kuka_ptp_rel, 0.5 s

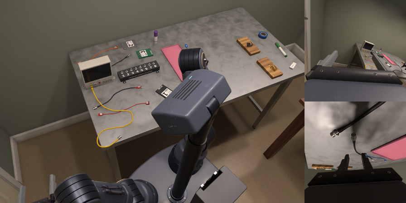R joints -10 32 -76 123 -36 -16 56, 310 -586 53, 29 -61 -74, 90 43 0, 38. L joints 82 2 -2 119 70 98 54, 291 423 248, 89 -45 -7, -42 -86 30, 110. Torso joints 443. Base. Camera -185 315 1165, 43 -40 -81, -65 -76 3

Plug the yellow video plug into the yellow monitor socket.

R: PTP_REL {A1 8.56, A2 6.44, A3 6.07, A4 -3.02, A5 2.41, A6 -4.78, A7 1.14}
R: GRIP(27.8)
L: PTP_REL {A1 0.03, A2 0.03, A3 -0.03, A4 -0.01, A5 -0.02, A6 0.06, A7 -0.04}
